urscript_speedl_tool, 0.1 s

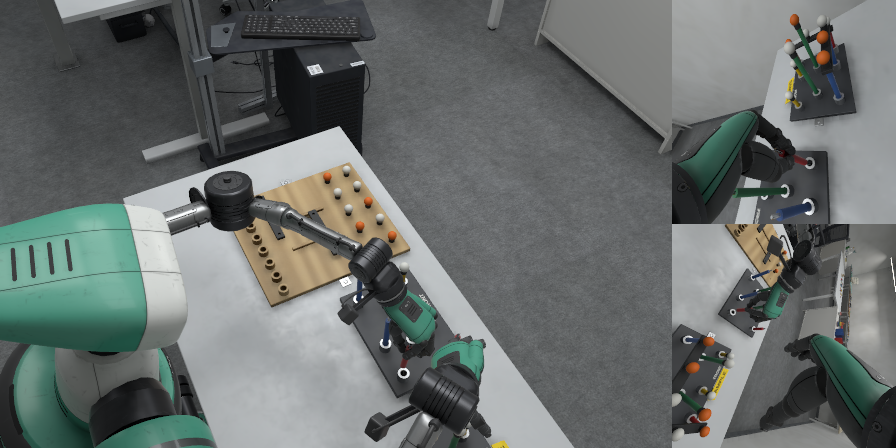R 204 883 395, 54 84 -4, -14 13 98, 96, tips 15 -12 123, 21 106 124, 4 106 125, -13 107 122, -28 104 102. L 141 1090 573, -1 100 0, -83 -1 55, 1, tips 15 -37 124, 23 -49 125, 6 -57 126, -10 -42 56, -22 -42 51. Base. Camera 1211, 0 78 63, 100 -1 0

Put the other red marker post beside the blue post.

speedl(in_tool([0.000, 0.000, 0.000, 0.00, 0.00, 0.00]), a=5) # right
rq_move(0) # right
set_thumb([0.000, 0.000, 0.000]) # right
set_index([0.000, 0.000, 0.000]) # right
set_middle([0.000, 0.000, 0.000]) # right
set_ring([0.000, 0.000, 0.000]) # right
set_little([0.000, 0.000, 0.000]) # right
speedl(in_tool([0.002, 0.001, 0.055, 0.00, 0.00, 0.00]), a=5) # left
rq_move(255) # left
set_thumb([0.000, 0.000, 0.000]) # left
set_index([0.000, 0.000, 0.000]) # left
set_middle([0.000, 0.000, 0.000]) # left
set_ring([0.000, 0.000, 0.000]) # left
set_little([0.000, 0.000, 0.000]) # left
set_base([0.000, 0.000, 0.00])
